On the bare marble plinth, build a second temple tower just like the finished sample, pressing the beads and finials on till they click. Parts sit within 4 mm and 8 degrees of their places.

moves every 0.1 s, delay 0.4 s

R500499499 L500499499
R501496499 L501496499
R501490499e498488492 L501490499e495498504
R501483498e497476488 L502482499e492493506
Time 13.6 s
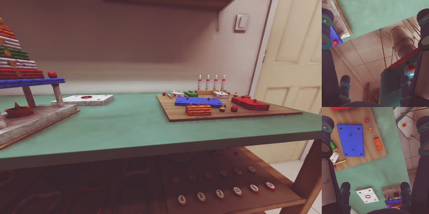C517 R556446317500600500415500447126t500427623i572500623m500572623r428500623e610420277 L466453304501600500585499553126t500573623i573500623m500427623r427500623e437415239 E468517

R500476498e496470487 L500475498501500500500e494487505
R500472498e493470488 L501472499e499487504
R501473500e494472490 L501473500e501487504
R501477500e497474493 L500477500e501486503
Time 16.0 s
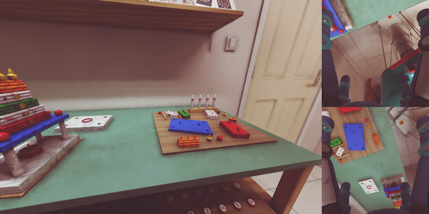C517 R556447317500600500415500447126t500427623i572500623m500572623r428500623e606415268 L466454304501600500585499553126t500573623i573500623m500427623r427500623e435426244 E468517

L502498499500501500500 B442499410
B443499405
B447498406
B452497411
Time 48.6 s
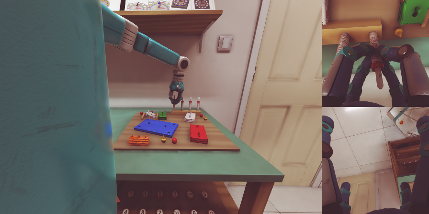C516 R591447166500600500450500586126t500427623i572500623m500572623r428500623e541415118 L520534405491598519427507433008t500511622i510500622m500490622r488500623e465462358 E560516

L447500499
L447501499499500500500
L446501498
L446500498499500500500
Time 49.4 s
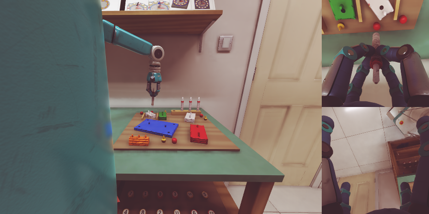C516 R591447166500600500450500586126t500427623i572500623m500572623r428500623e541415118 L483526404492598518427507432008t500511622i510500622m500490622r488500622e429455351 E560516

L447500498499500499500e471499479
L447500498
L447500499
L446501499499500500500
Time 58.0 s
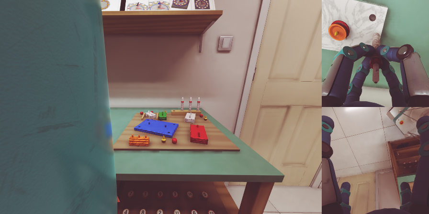C516 R591447166500600500450500586126t500427623i572500623m500572623r428500623e541415118 L359528386500600501441501419008t500511622i510500623m500490622r488500622e394465323 E559516

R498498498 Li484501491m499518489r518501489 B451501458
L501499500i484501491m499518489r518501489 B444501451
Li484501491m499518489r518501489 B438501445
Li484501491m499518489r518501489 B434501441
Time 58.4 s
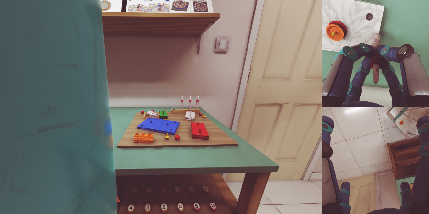C516 R591447166500600500450500586126t500427623i572500623m500572623r428500623e541415118 L360528387500600501441501419008t500511622i510500623m500490622r488500622e394465324 E559516

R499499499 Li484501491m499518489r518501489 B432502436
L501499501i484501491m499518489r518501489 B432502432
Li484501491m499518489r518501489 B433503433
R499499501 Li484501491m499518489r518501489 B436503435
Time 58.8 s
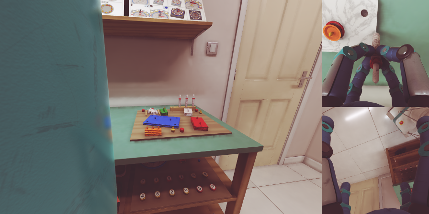C516 R591447166500600500450500586126t500427623i572500623m500572623r428500623e541415118 L360528387500600501441501419008t500511622i510500623m500490622r488500622e394465323 E559516

Li484501491m499518489r518501489 B441504440
L500499500i484501491m499518489r518501489 B448504446
Li484501491m499518489r518501489 B456505456
R502499502 L500499500t500491495i489501494m499513493r513501493 B465505468
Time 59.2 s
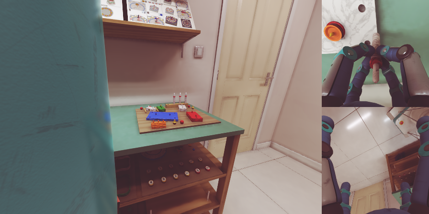C516 R591447166500600501450500586126t500427623i572500623m500572623r428500623e542415118 L360528387500600501441501419008t500511622i510500623m500490622r488500622e395465324 E560516

L500499500i489501494m499513493r513501493 B475505480
Li489501494m499513493r513501493 B485506493
R502500503 L500499500i489501494m499513493r513501493
R503500503 Li489501494m499513493r513501493
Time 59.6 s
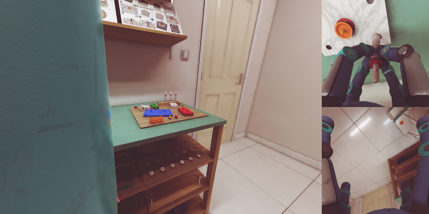C516 R591447166501600501450500586126t500427623i572500623m500572623r428500623e542415118 L360528387501600501441501419008t500511622i510500623m500490623r488500622e395465324 E560516

Li489501494m499513493r513501493
Li489501494m499513493r513501493
Li489501494m499513493r513501493
Li489501494m499513493r513501493
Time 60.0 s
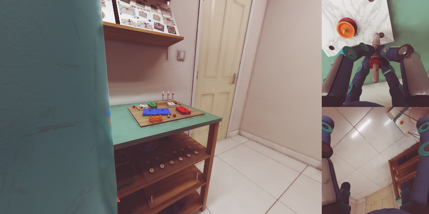C516 R591447166500600501450500586126t500427623i572500623m500572623r428500623e541415118 L359528386500600501441501419008t500511622i510500623m500489623r488500622e395465324 E560516

L500499500i489502494m499513493r513501493
Li489502494m499513493r513501493
Li489502494m499513492r513501493
Li489502494m499513492r513501493
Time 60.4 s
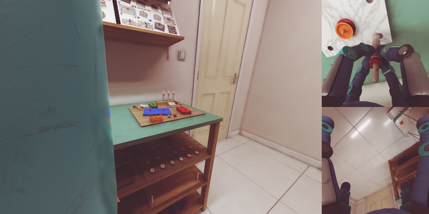C516 R591447166500600500450500586126t500427623i572500623m500572623r428500623e542415118 L359528386500600501441501419008t500511622i510500623m500489623r488500622e394465324 E560516

L499497501i489502494m499513492r513501493 B500500500
L498494503i489502494m499513493r513501493
L497497506501500501500i489502494m499513493r513501493
L496507509502500502500i489502494m499513493r513501493
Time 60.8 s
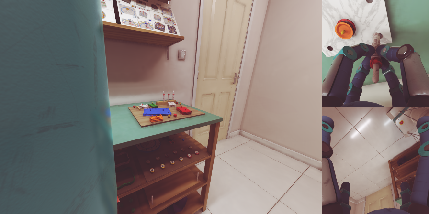C516 R591447166500600500450500586126t500427623i572500623m500572623r428500623e542415118 L359528386500600501441501419008t500511622i510500623m500489622r488500622e394465324 E560516

L496514508502500502500i489502494m499513493r513501493
L497514505502500501500i489502494m499513493r513501493
L499510501i489502494m499513493r513501493e498510499
Li489502494m499513493r513501493
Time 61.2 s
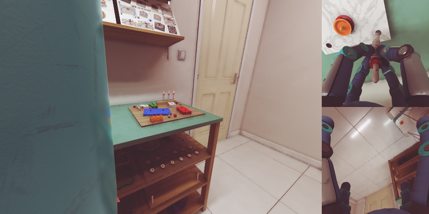C516 R591447166500600500450500586126t500427623i572500623m500572623r428500623e541415118 L358528389499600503441502419008t500511622i510500623m500489623r488500622e396467326 E560516

L500500500i489502494m499513493r513501493
Li489502494m499513493r513501493
Li489502494m499513493r513501493
L500500499i489502494m499513493r513501493
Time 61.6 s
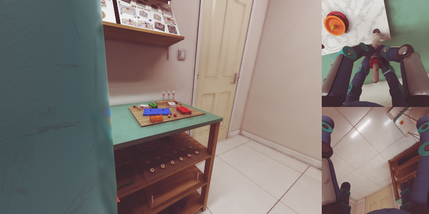C516 R591447166500600500450500586126t500427623i572500623m500572623r428500623e542415118 L357533390498600504441503419008t500511622i510500623m500489623r488500622e396470327 E560516

L499502499500500501500i489502494m499513493r513501493
L499504499i489502494m499513493r513501493
L500505499i489502494m499513493r513501493
L500505500i489502494m499513493r513501493
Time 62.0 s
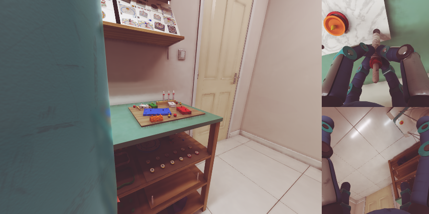C516 R591447166500600500450500586126t500427623i572500623m500572623r428500623e541415118 L357533390498600504441502419008t500511622i510500623m500489623r488500622e396470327 E560516

L500505500i489502494m499513493r513501493
L500504500i489502494m499513493r513501493
L500504500i489501494m499513493r513501493
L500504500i489501494m499513493r513501493
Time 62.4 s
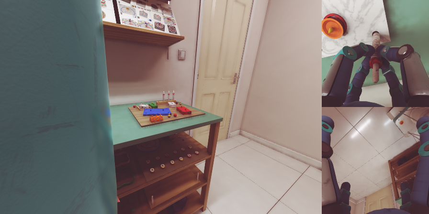C516 R591447166500600500450500586126t500427623i572500623m500572623r428500623e541415118 L357535390497600504441502419008t500511622i510500623m500489623r488500622e396471326 E560516

L500505500i489501494m499513493r513501493
L499505500i489501494m499513493r513501493e500509499
L499505500i489501494m499513493r513501493
L500505500i489501494m499513493r513501493
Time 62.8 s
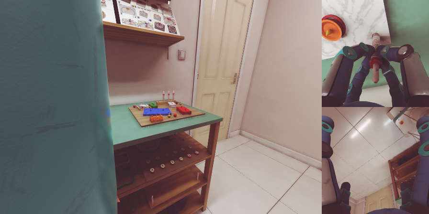C516 R591447166500600500450500586126t500427623i572500623m500572623r428500623e541415118 L357538390497600504441502419008t500511622i510500623m500489623r488500622e396473327 E560516

L500504500i489501494m499513493r513501493
L500505500t500490494i487501493m499515491r515501491
L499500501t500489493i485501492m499517490r516501490
L499499500t500488493i484501491m499518489r518501489
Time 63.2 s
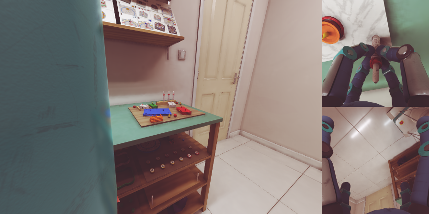C516 R591447166500600500450500586126t500427623i572500623m500572623r428500623e541415118 L357540390497600504441502419008t500511622i510500623m500489623r488500622e396476327 E560516

L500500500i484501491r518501489
Li484501491r518501489
Li484501491r518501489
Li484501491r518501489
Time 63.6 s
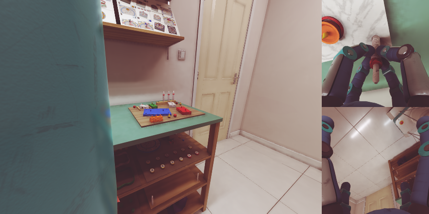C516 R591447166500600500450500586126t500427623i572500623m500572623r428500623e542415118 L357540390497600504441502419008t500511622i510500623m500490622r488500622e397476327 E560516

Li484501491r517501490
Lt500494497i492501496m500509496r509501496
L500499500t500501500i500500501m500500501r500500501
Lt500502500i502500500m500498500r498500500
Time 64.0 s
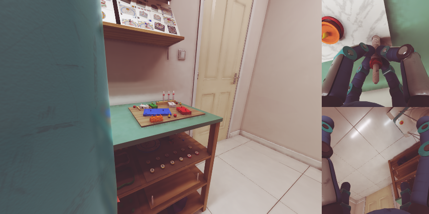C516 R591447166500600500450500586126t500427623i572500623m500572623r428500623e541415118 L357540390497600504441502419008t500511622i510500623m500490622r488500622e396476327 E560516

Lt500503500i503500500m500497500r497500500
L500497500t500503500i504500499m500496499r497500499
L500493500t500506500i509500500m500492500r493500500
L500485500r495500500
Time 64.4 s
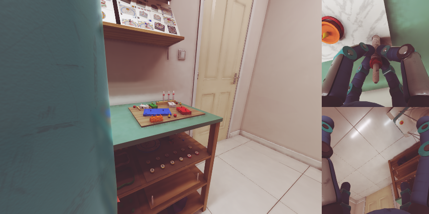C516 R591447166500600500450500586126t500427623i572500623m500572623r428500623e541415118 L357540390497600504441502419011t500513622i511500623m500488623r487500623e396476327 E560516

L501476500t500504501r496500501
L504465499500501500500
L509456500500502500500i501500500r499500500
L521465500499502500500t500501500r499500500
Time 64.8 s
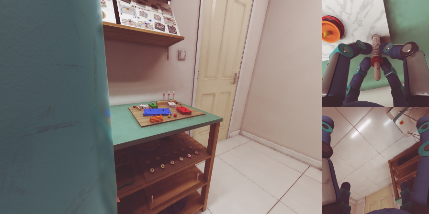C516 R591447166500600500450500586126t500427623i572500623m500572623r428500623e541415118 L357537390497600504441502419023t500518622i518500623m500482623r482500623e396474326 E560516

L537486501499503499500
L547504502498504499500
L550513503498504499500
L550516503499504499500e500495499
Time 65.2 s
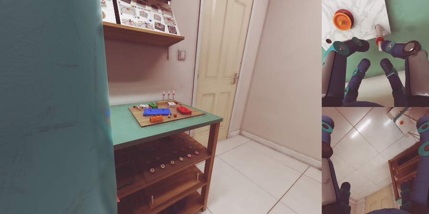C516 R591447166500600500450500586126t500427623i572500623m500572623r428500623e541415118 L362522390497600504439501421027t500520623i521500623m500480623r480500623e394465323 E560516

L550516502499503499500e504490504
L548517501499503499500e506491508
L545518502499504499500
L534518502499503499500
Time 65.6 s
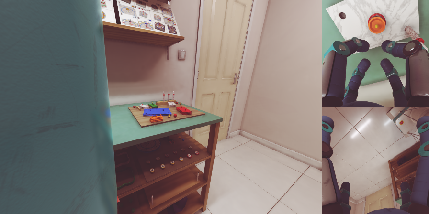C516 R591447166500600500450500586126t500427623i572500623m500572623r428500623e541415118 L383527391498600502435500424028t500521623i521500623m500480623r480500623e392462319 E560516

L518519501499502499500
L506514500
hold
hold
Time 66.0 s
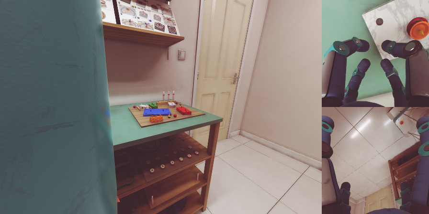C516 R591447166500600500450500586126t500427623i572500623m500572623r428500623e541415118 L401535392499600501431500427028t500521623i521500623m500480623r480500623e395460323 E560516

hold
L500499500
B501500501
B506500505
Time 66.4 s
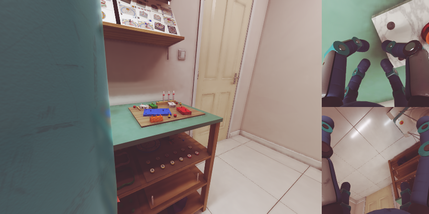C516 R591447166500600500450500586126t500427623i572500623m500572623r428500623e541415118 L403539392500600500431500428028t500521623i521500623m500480623r480500623e396461325 E560516

B515500512
B524500521
B534500529
L501499500 B543500537
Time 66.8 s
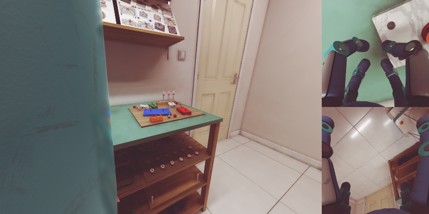C516 R591447166501600501450500586126t500427623i572500623m500572623r428500623e542415118 L403539392500600500431500428028t500521623i521500623m500480623r480500623e396461325 E560516

R501499501 L499499499 B551501545
B557502550
B562502554
B567502559
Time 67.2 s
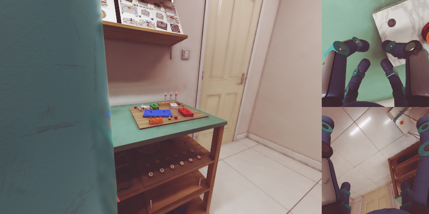C516 R591447166500600501450500586126t500427623i572500623m500572623r428500623e542415118 L403539392500600500431500428028t500521623i521500623m500480623r480500623e396461325 E560516

B569503563
L499499500 B570504564
R500499501 B569504562
B566505556
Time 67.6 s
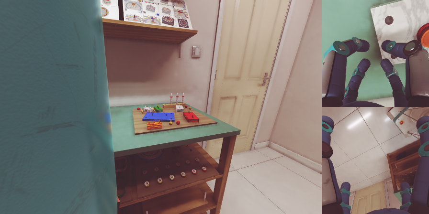C516 R591447166500600501450500586126t500427623i572500623m500572623r428500623e542415118 L403539392500600500431500428028t500521623i521500623m500480623r480500623e396461325 E560516

B561506549
L500500501 B556507541
B549507529
B541507517
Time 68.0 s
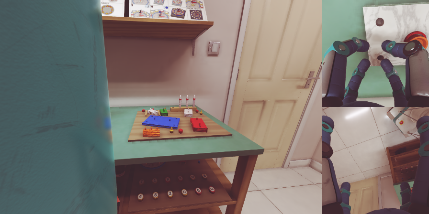C516 R591448167500600500450500586126t500427623i572500623m500572623r428500623e541415118 L402538392500600500430500428028t500521623i521500623m500480623r480500623e395461324 E559516

R498499498 L501499500 B532508507
B523508498
B513509489
hold
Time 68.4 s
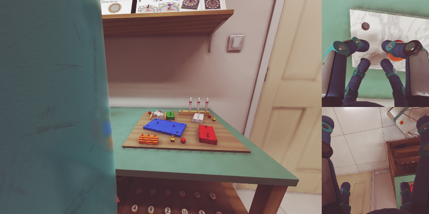C516 R592448167500600500450500586126t500427623i572500623m500572623r428500623e541415118 L402539392500600500431500428028t500521623i521500623m500480623r480500623e395461324 E559516

hold
hold
hold
hold
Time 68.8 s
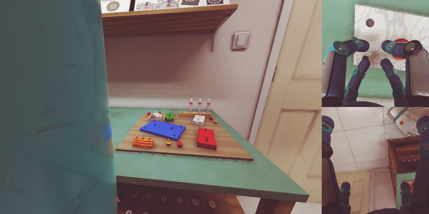C516 R591448166500600500450500586126t500427623i572500623m500572623r428500623e541415117 L403539392500600500430500428028t500521623i521500623m500480623r480500623e395461324 E559516

L502489500 B500500500
L506480500
L520479500
L537483501500501500500
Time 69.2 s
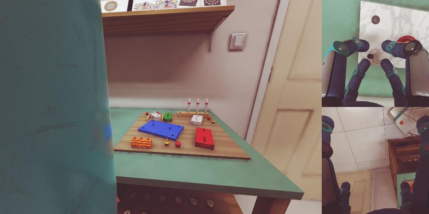C516 R591448166500600500450500586126t500427623i572500623m500572623r428500623e541415118 L403539392500600500431500428028t500521623i521500623m500480623r480500623e396461324 E560516

L548488502501501501500
L551492502501501501500
L552494501
L552495502500501500500
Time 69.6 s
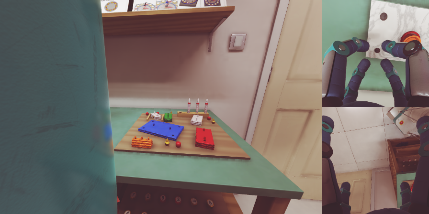C516 R591448166500600500450500586126t500427623i572500623m500572623r428500623e542415118 L412531393500600500430500428028t500521623i521500623m500480623r480500623e397458325 E560516

R500499501 L553495503501501500500e517500519
L553494502501501500500e519501520
L552494502501501500500
L552494503501501500500
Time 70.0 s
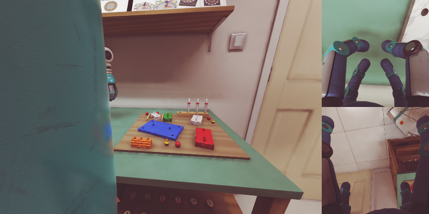C516 R591448166500600500450500586126t500427623i572500623m500572623r428500623e542415118 L434529393499600501429500429028t500521623i521500623m500480623r480500623e402456331 E560516

L553495502
L553495502501501500500
L552495502
L552494502501501500500
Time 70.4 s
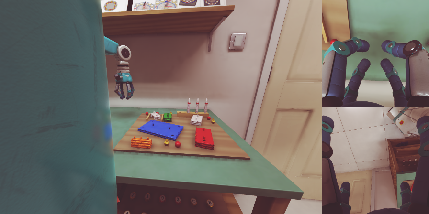C516 R591447166500600500450500586126t500427623i572500623m500572623r428500623e541415118 L457527395499600503428501430028t500521623i521500623m500480623r480500623e412455340 E560516

L552494502
L553494503501501500500
L553495503501501500500e544497513
L553494502501501500500e547497511
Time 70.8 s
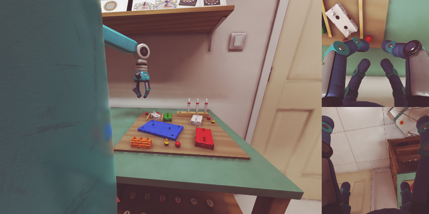C516 R591447166500600500450500586126t500427623i572500623m500572623r428500623e541415118 L480525396498600504427501431028t500521623i521500623m500480623r480500623e427454349 E560516

L553493502501501500500e547499508
L552495502501501500500e548503506
L552495502501501500500e549503502
L552495502501501500500e551505499
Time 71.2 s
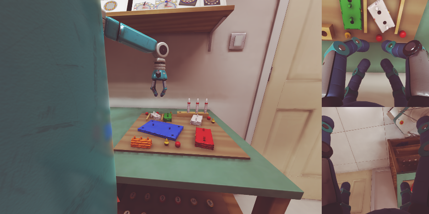C516 R591447166500600500450500586126t500427623i572500623m500572623r428500623e541415118 L503523397498600505426502432028t500521623i521500623m500480623r480500623e446454355 E560516

L551495502501501500500e551507495
L546499502501501500500
R499499499 L532506501501501500500
L516513500
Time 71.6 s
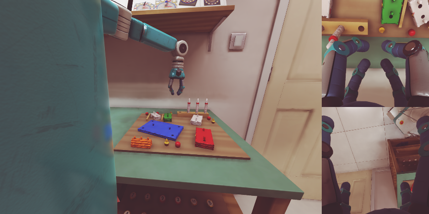C516 R591448166500600500450500586126t500427623i572500623m500572623r428500623e541415118 L526522398498600505425502433028t500521623i521500623m500480623r480500623e468455356 E560516

L504509501
hold
hold
hold
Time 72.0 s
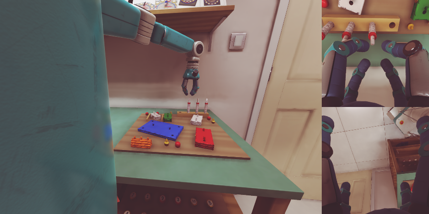C516 R591448166500600500450500586126t500427623i572500623m500572623r428500623e541415117 L541524398497600506425502434028t500521623i521500623m500480623r480500623e483460354 E559516

hold
hold
L499498499
hold
